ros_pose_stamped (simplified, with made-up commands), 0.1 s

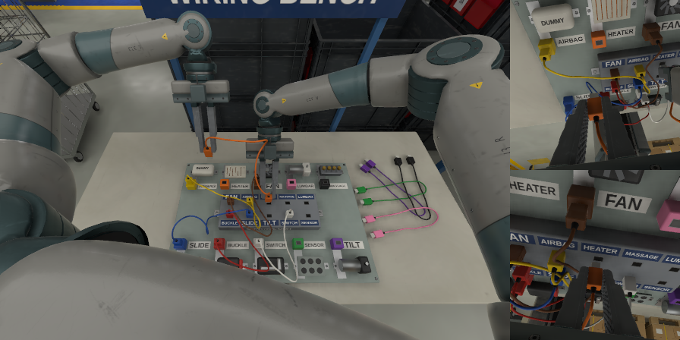R 397 74 78, -57 -20 -80, 32 -95 1, 19. L 416 257 206, -50 -18 -85, 33 -94 0, 19. Base. Head 19 57. Camera 122 25 644, 51 17 -84, 32 -95 0
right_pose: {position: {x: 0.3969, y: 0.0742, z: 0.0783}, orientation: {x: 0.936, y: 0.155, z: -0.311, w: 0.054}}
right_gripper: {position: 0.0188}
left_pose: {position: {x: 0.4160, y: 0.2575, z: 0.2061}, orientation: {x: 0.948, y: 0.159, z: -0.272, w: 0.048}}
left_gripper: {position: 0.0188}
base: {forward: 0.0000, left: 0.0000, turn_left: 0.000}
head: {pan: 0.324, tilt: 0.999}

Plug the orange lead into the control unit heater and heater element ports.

right_pose: {position: {x: 0.3969, y: 0.0741, z: 0.0778}, orientation: {x: 0.936, y: 0.155, z: -0.311, w: 0.054}}
right_gripper: {position: 0.0000}
left_pose: {position: {x: 0.4164, y: 0.2573, z: 0.2060}, orientation: {x: 0.948, y: 0.159, z: -0.272, w: 0.048}}
left_gripper: {position: 0.0000}
base: {forward: 0.0000, left: -0.0001, turn_left: -0.001}
